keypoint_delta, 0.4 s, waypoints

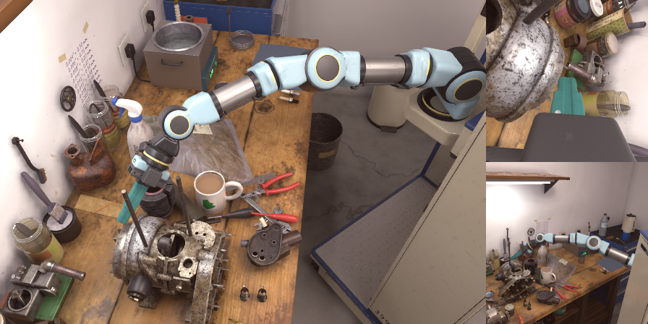R -277 767 484, -50 59 -63, -75 -66 -2, 0. Camera 944, -1 77 64, 100 1 0

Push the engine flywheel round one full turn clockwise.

R498516479496490495496490497
